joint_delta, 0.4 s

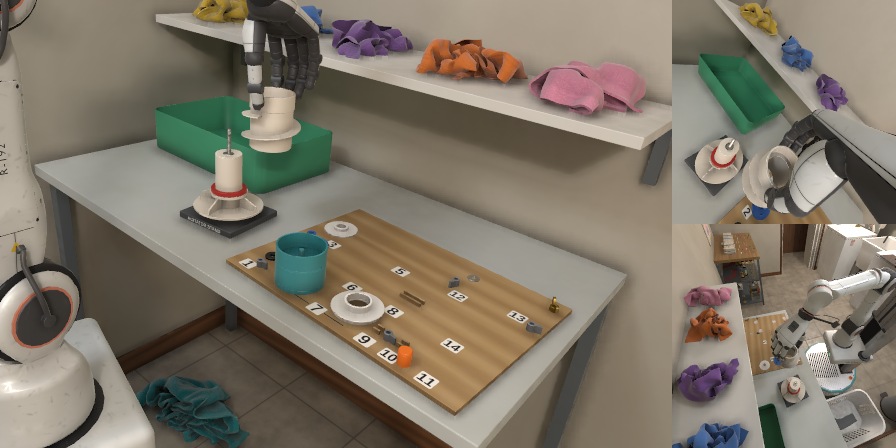R joints -23 -4 93 -9 65 -33, 546 262 304, 0 -1 -100, 81 59 0, 76, tips 21 19 177, 30 116 178, 6 117 178, -18 111 173, -39 113 155. Torso joints 373. Base. Camera 19 -666 572, 54 71 -44, 82 -57 8

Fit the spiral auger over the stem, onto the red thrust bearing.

R387543423417531623485t501524497i499486499m500490498r500500500l500500500 B500500500
